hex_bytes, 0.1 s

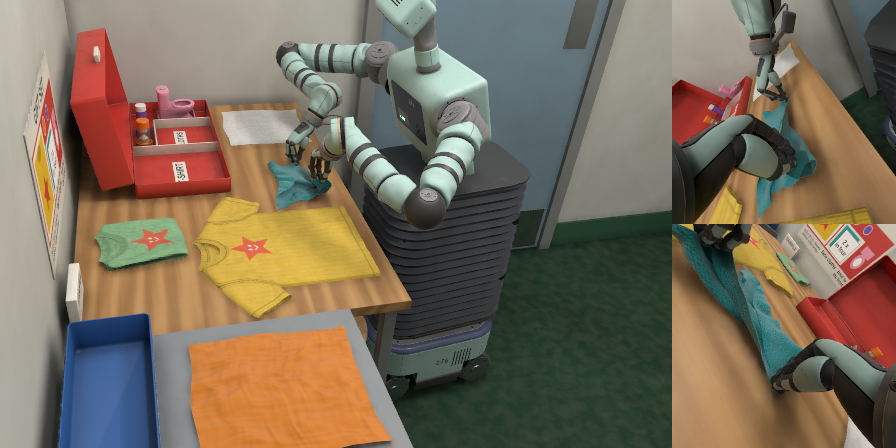R -49 879 1670, 0 100 0, -83 0 -56, 0, tips 12 39 105, 17 43 106, 4 38 105. L 21 834 1492, 0 100 0, 58 0 -81, 1, tips 13 -35 103, 18 -48 105, 4 -49 106. Base. Camera 1671, 4 55 84, 100 -7 0

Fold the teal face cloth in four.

7FF8027DB7FD7F57E3FFF7FA7CC81580682080E7FE819809800800800800800800FE7800800800800800800800800800800800800
